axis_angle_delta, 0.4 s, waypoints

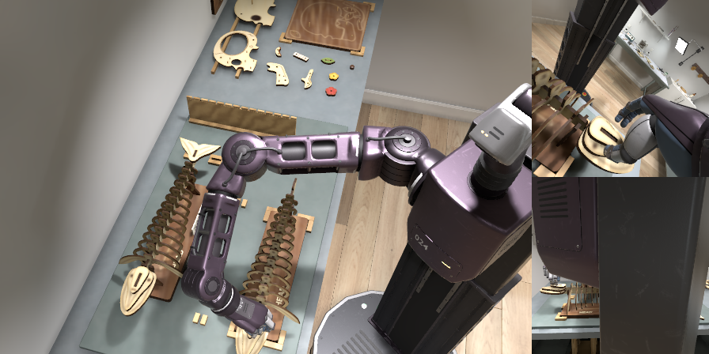R 443 -169 177, 0 0 -100, -60 80 0, 38, tips 13 14 105, 20 65 105, 5 64 105, -9 34 55, -18 33 50. Base. Camera 672 164 1289, -36 -46 -81, -79 62 0

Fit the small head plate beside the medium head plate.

position: -0.1 -0.1 -0.1; rotation: -0.81 0.44 0.38 0.7; gripper: 3.4; thumb: 0.0 0.6 0.0; index: 0.0 -0.6 0.0; middle: 0.0 -0.6 0.0; ring: 0.0 0.0 0.0; little: 0.0 0.0 0.0
base: 0.0 0.0 0.0
